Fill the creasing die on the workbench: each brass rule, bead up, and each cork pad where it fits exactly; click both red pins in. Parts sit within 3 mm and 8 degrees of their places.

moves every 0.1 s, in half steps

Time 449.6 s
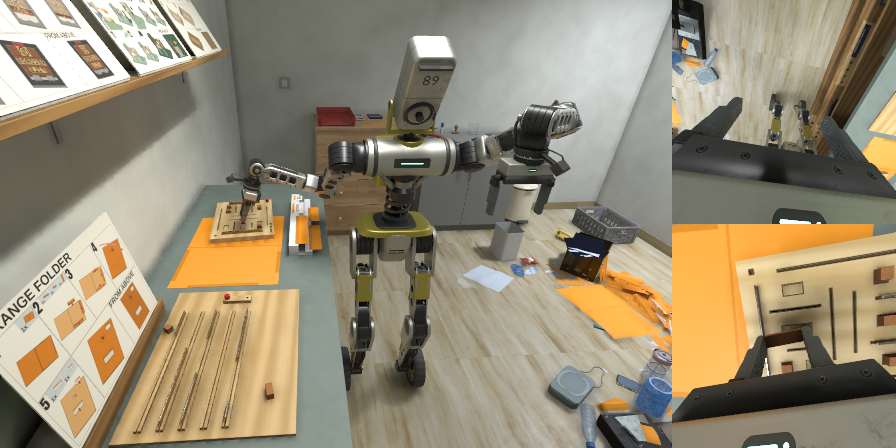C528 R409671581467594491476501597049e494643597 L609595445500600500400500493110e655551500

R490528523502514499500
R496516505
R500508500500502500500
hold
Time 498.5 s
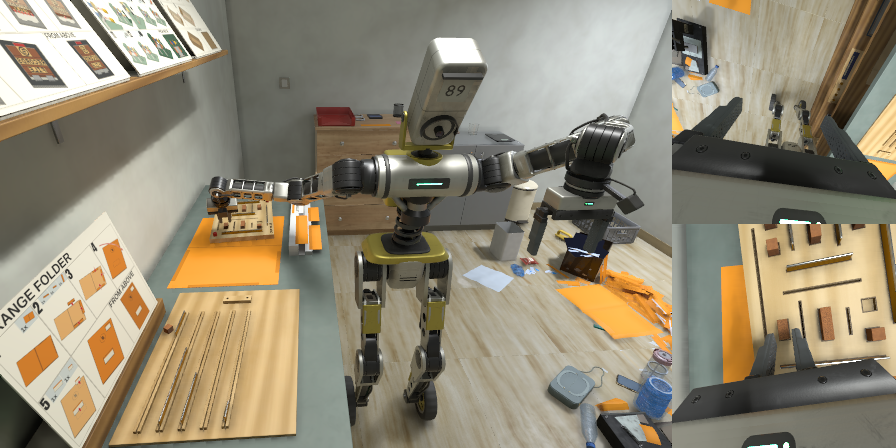C528 R393672576486587546596500528023e471629550 L614595403500600500400500492110e659551458

R536470399500454500500e563530523
R543486382500448500500
R547498374500444500500
R546502369500444497496
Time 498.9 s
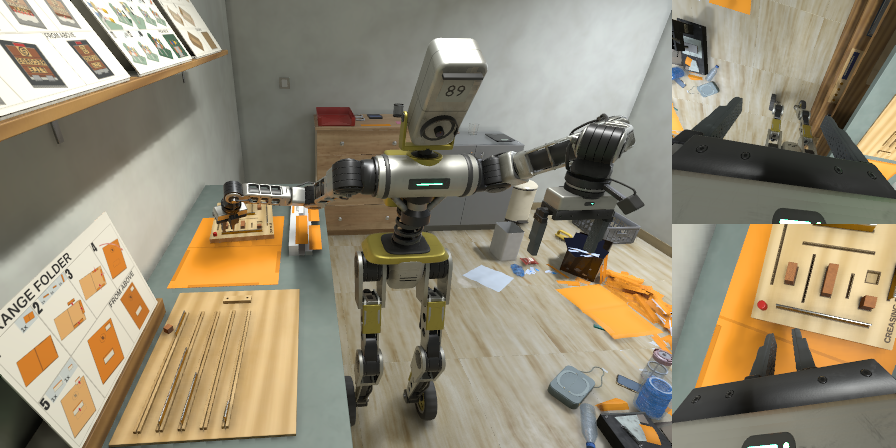C528 R402669551469587539578500562023e484635555 L614595403500600500400500492110e659551458

R545502368499444498500
R545502368499444498493
R545502368499444498500
R542502364499444498500
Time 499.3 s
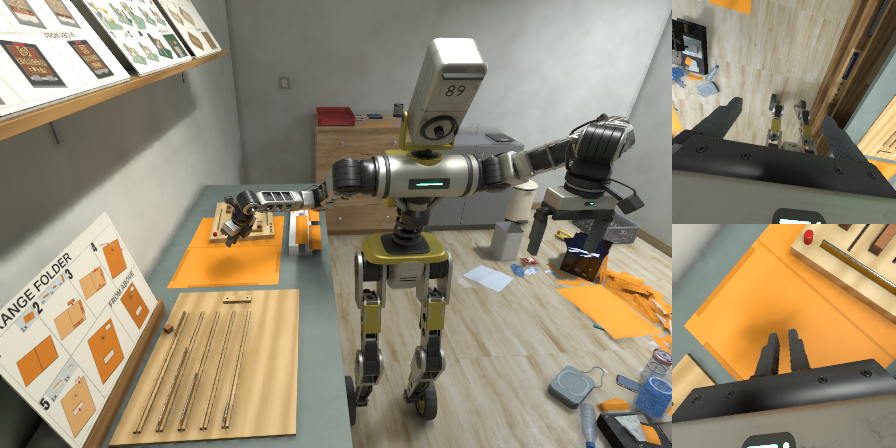C528 R412669524457587524547500588015e490637555 L614595403500600500400500492110e659551458

R541504363499444498500
R540502361500442500500
R540500361498442501500
R540500361497442500500
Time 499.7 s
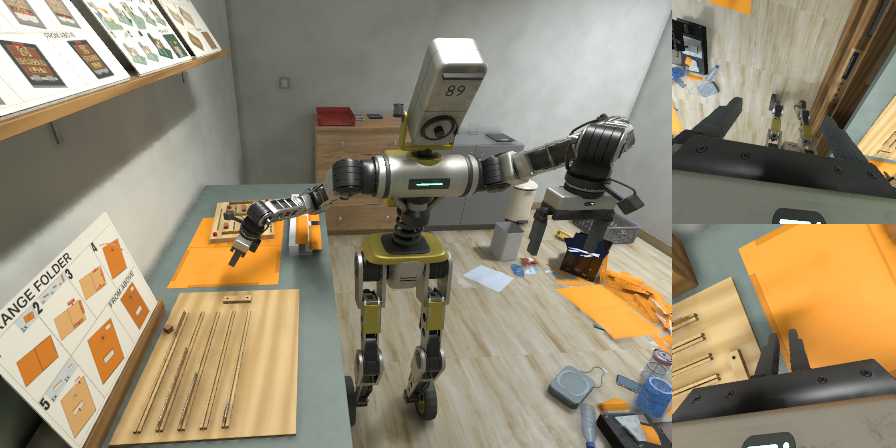C528 R420669494451587504507500600015e486639552 L614595403500600500400500492110e659551458

R537502361499442498500
R534502360499442498500
R534500360499442498500
R533500362500442500500
